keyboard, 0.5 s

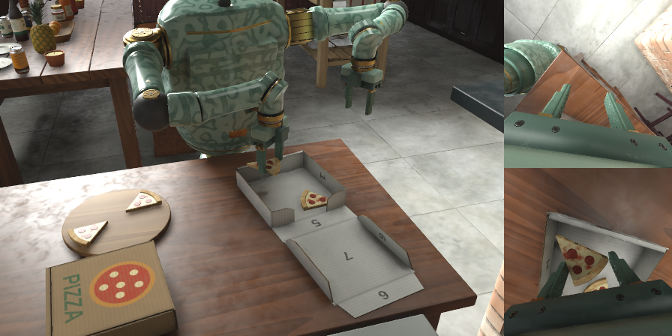R 31 635 1055, 0 100 1, 59 -1 81, 69. L 298 564 1240, 0 100 1, 70 1 -72, 60. Base. Camera 718, -2 53 85, 100 3 0

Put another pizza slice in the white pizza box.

R> d1 f23 x1
